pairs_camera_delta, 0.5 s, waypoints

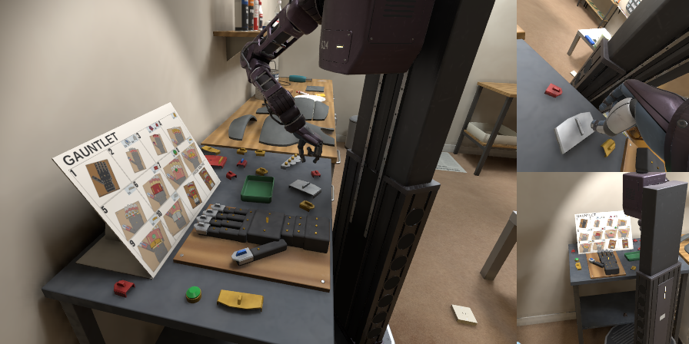R 160 -39 868, -2 89 46, 99 8 -12, 11, tips 12 23 104, 13 57 105, 5 36 63, -8 34 55, -18 33 50. Base. Camera 478, 2 -88 -47

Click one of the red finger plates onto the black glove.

position x=+48 y=+3 z=+98 rotation rx=+0.3 ry=-14.0 rz=-7.1 grip=+1 thumb thumb_x=+0 thumb_y=+0 thumb_z=+0 index index_x=+0 index_y=+0 index_z=+0 middle middle_x=+0 middle_y=+0 middle_z=+0 ring ring_x=+0 ring_y=+0 ring_z=+0 little little_x=+0 little_y=+0 little_z=+0
